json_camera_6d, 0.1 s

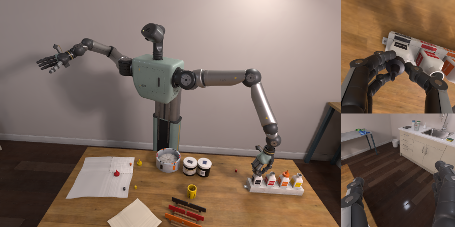R -757 -278 1240, -63 61 -47, -76 -37 53, 126, tips 0 -75 145, 23 74 147, 0 74 147, -23 74 147. L 533 348 1214, -10 88 47, 98 1 20, 28, tips 0 19 144, 23 -13 144, 0 -27 147, -23 -13 144. Base. Camera 1007, 5 -87 -49
{"right": {"position": [-0.757, -0.278, 1.240], "rotation": [-0.151, -0.696, -0.702, -0.758, -0.374, 0.534], "gripper": 0.126, "thumb": [0.000, -0.075, 0.145], "index": [0.023, 0.074, 0.147], "middle": [0.000, 0.074, 0.147], "ring": [-0.023, 0.074, 0.147]}, "left": {"position": [0.533, 0.348, 1.214], "rotation": [-0.168, -0.482, 0.860, 0.980, 0.011, 0.197], "gripper": 0.028, "thumb": [0.000, 0.019, 0.144], "index": [0.023, -0.013, 0.144], "middle": [0.000, -0.027, 0.147], "ring": [-0.023, -0.013, 0.144]}, "base": [0.000, 0.000, 0.000]}

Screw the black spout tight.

{"right": {"position": [-0.757, -0.277, 1.239], "rotation": [-0.154, -0.695, -0.702, -0.759, -0.372, 0.535], "gripper": 0.126, "thumb": [0.000, -0.075, 0.145], "index": [0.023, 0.074, 0.147], "middle": [0.000, 0.074, 0.147], "ring": [-0.023, 0.074, 0.147]}, "left": {"position": [0.533, 0.349, 1.213], "rotation": [0.270, -0.454, 0.849, 0.957, 0.220, -0.187], "gripper": 0.014, "thumb": [0.000, 0.004, 0.138], "index": [0.023, -0.012, 0.143], "middle": [0.000, -0.006, 0.141], "ring": [-0.023, -0.011, 0.143]}, "base": [0.000, 0.000, 0.000]}
